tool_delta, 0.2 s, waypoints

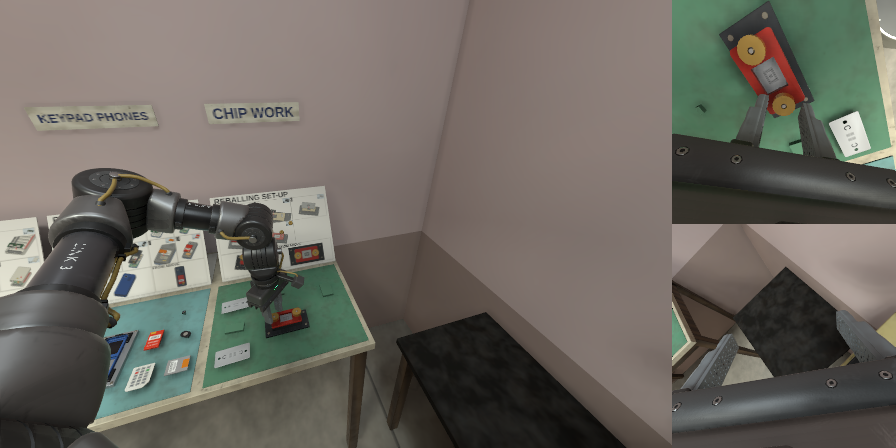R 555 317 131, 6 66 75, 96 16 -22, 110. L -174 551 458, 1 100 1, -40 1 -92, 35. Base. Camera 609, 0 50 87, 100 0 0

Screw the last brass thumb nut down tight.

R500500499 L494504460504499484500 B500500500
